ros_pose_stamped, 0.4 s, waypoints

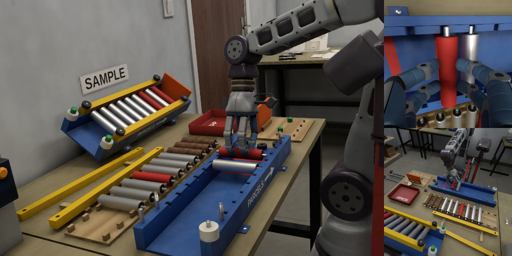R 561 28 71, -1 27 -96, 0 96 27, 20, tips 19 -18 145, 18 18 145, -18 18 146, -18 -18 146. Camera 205 887 434, 48 -83 -30, -88 -47 -10
pose: {position: {x: 0.5605, y: 0.0285, z: 0.0706}, orientation: {x: 0.003, y: -0.991, z: -0.136, w: 0.006}}
gripper: {position: 0.0197}
thumb: {thumb_x: 0.0187, thumb_y: -0.0179, thumb_z: 0.1453}
index: {index_x: 0.0184, index_y: 0.0177, index_z: 0.1453}
middle: {middle_x: -0.0184, middle_y: 0.0179, middle_z: 0.1459}
ring: {ring_x: -0.0184, ring_y: -0.0182, ring_z: 0.1459}

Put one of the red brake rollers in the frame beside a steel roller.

pose: {position: {x: 0.5605, y: 0.0285, z: 0.0546}, orientation: {x: 0.003, y: -0.991, z: -0.132, w: 0.005}}
gripper: {position: 0.0056}
thumb: {thumb_x: 0.0187, thumb_y: 0.0039, thumb_z: 0.1354}
index: {index_x: 0.0184, index_y: -0.0123, index_z: 0.1303}
middle: {middle_x: -0.0184, middle_y: -0.0141, middle_z: 0.1294}
ring: {ring_x: -0.0184, ring_y: 0.0138, ring_z: 0.1294}
